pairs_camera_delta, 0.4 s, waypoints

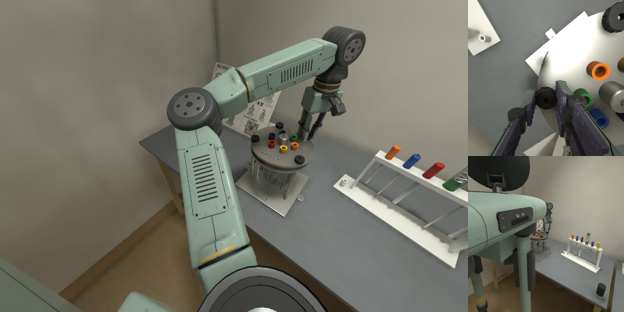R 240 -73 566, 0 71 70, -98 15 -15, 25. Base. Head 22 45. Camera 1352, 0 -71 -70

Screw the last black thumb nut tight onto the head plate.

position x=+0 y=+1 z=+1 rotation rx=+0.0 ry=+35.8 rz=+35.2 grip=-9
